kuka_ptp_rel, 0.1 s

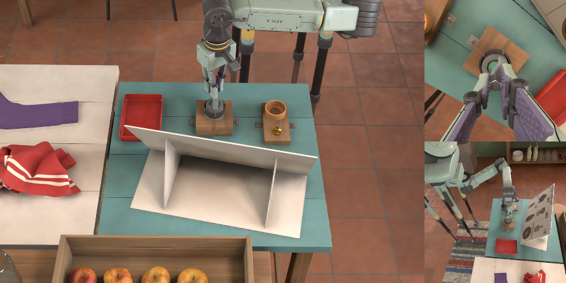R joints -13 115 77 99 64 98 -119, 577 -318 140, 0 0 -100, 47 -88 0, 13. Torso joints 545. Camera 1653 -476 1225, -63 9 -77, 12 99 1

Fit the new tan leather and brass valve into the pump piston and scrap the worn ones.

GRIP(28.1)
